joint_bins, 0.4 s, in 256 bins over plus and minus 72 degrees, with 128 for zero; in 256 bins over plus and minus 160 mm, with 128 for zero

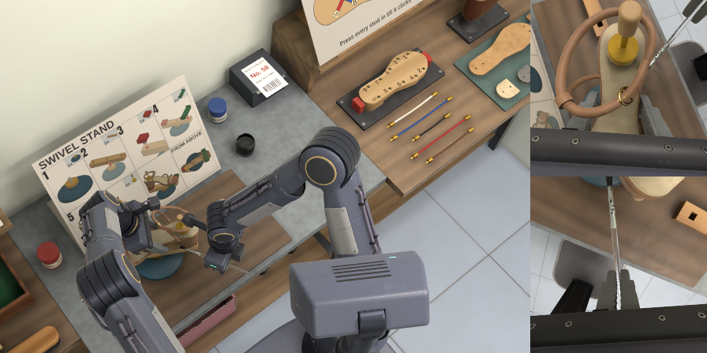R joints -16 41 7 115 -39 39 27, 382 -71 933, -1 0 -100, 49 -87 0, 4. L joints -12 60 -5 73 16 59 66, 527 11 926, -22 -45 -86, -90 43 0, 52. Torso joints 588. Base. Camera -161 325 2590, 35 -32 -88, -62 -78 4

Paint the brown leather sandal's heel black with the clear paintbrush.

134 127 128 127 128 129 119 0 128 128 128 128 128 128 128 75 128 128 128 128
